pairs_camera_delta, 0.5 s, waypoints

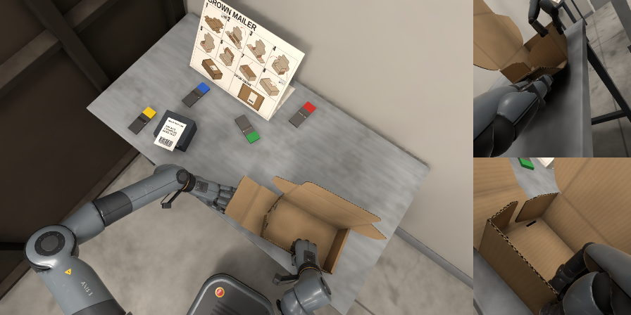R 190 318 918, -9 40 91, 28 -87 41, 0, tips 17 40 123, 24 55 124, 6 52 124, -13 48 121. L -82 152 1018, 18 34 92, -96 -14 24, 27, tips 58 -103 74, 33 -142 97, 6 -152 102, -22 -144 97. Base. Camera 1827, 1 -31 -95

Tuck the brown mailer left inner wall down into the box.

R: position x=-1 y=+5 z=+14 rotation rx=-1.2 ry=+1.6 rz=-0.5 grip=+1 thumb thumb_x=+6 thumb_y=+36 thumb_z=-21 index index_x=-2 index_y=-21 index_z=-10 middle middle_x=+0 middle_y=-12 middle_z=-7 ring ring_x=+0 ring_y=-2 ring_z=-1 | L: position x=+50 y=-18 z=-64 rotation rx=+1.0 ry=+0.8 rz=+12.4 grip=+1 thumb thumb_x=+0 thumb_y=+0 thumb_z=+0 index index_x=+0 index_y=+0 index_z=+0 middle middle_x=+0 middle_y=-2 middle_z=-2 ring ring_x=+0 ring_y=+0 ring_z=+0 | base forward=+0 left=+0 turn_left=+0.0
